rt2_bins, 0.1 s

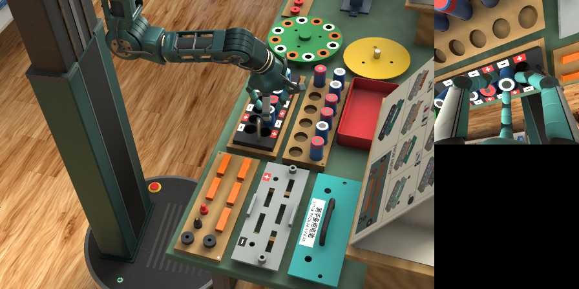R 377 29 76, 0 1 -100, -84 -55 -1, 37, tips 0 -27 152, 23 13 151, -23 13 152. Base. Camera 563 -1014 1114, -21 64 -74, 97 22 -8

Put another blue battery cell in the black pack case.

0 128 128 132 128 128 128 192 128 128 128 128 128 128 128 128 128 128 128 128
